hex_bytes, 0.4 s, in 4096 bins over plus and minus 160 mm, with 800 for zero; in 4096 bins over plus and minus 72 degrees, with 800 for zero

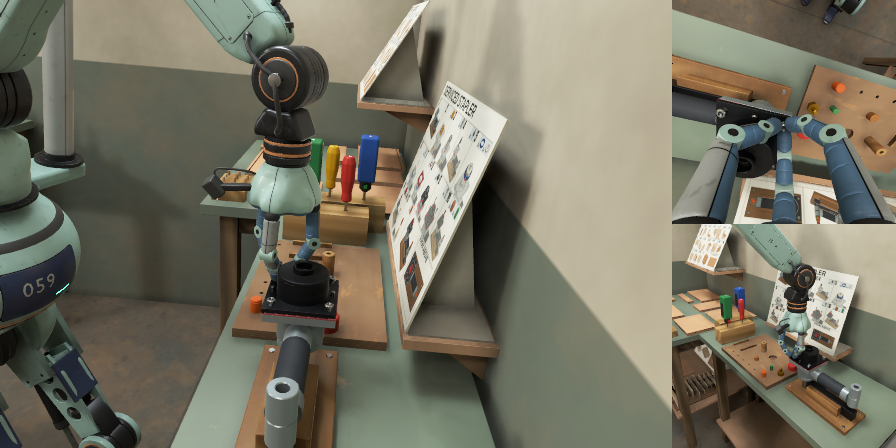R -50 317 624, -1 100 0, 30 0 95, 5, tips 0 -12 146, 11 3 146, -8 5 146. Base. Camera 466, 3 37 93, 100 -8 0

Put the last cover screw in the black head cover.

800800800800800800ED980075C8418A188085276785B843800800800
